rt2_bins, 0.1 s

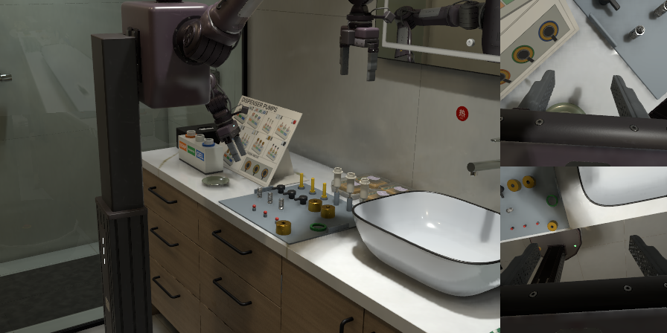R 460 -318 499, 0 0 -100, 0 -100 0, 110. L 399 288 125, 32 -27 -91, -64 -77 0, 69. Base. Camera -519 -1685 746, 42 86 -29, 90 -44 0

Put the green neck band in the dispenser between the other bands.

0 128 128 128 128 128 128 0 130 108 125 128 128 127 95 128 128 128
